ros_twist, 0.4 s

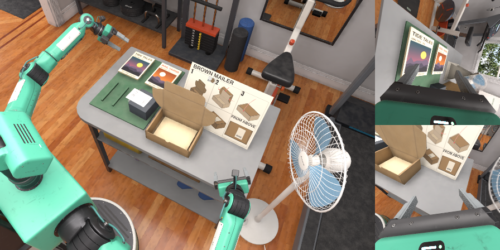R 616 -406 155, 66 51 -55, 72 -64 27, 110. L 784 482 175, 51 -62 -59, 22 -57 79, 94. Base. Camera 107 -532 1192, 45 33 -83, 68 -73 7

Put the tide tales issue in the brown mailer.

right_twist: {linear: {x: 0.000, y: 0.001, z: 0.000}, angular: {x: 0.00, y: 0.00, z: 0.00}}
right_gripper: {position: 0.110}
left_twist: {linear: {x: 0.014, y: 0.074, z: -0.097}, angular: {x: -0.64, y: -0.09, z: 0.06}}
left_gripper: {position: 0.110}
cmd_vel: {linear: {x: 0.000, y: 0.000}, angular: {z: 0.000}}
